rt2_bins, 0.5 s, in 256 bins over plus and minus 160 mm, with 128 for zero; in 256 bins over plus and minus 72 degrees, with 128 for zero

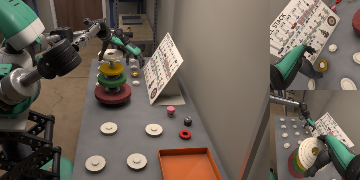R 500 88 1051, -11 14 -98, 81 59 -1, 96, tips 16 -23 117, 22 113 120, 4 111 122, -12 110 120, -28 106 100. L 673 321 869, 3 0 -100, -79 61 -2, 80, tips 15 0 124, 24 -94 126, 6 -94 126, -10 -41 66, -21 -39 60. Base. Camera 371 -1066 1574, 18 83 -53, 98 -21 0

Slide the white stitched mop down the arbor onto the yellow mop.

0 129 128 122 128 128 128 0 127 128 128 128 126 128 128 128 128 128 128 128 128 128 128 128 128 128 128 128 128 43 128 128 128 128 128 128 128 128 128 128 128 128 128 128 128 128 128 128
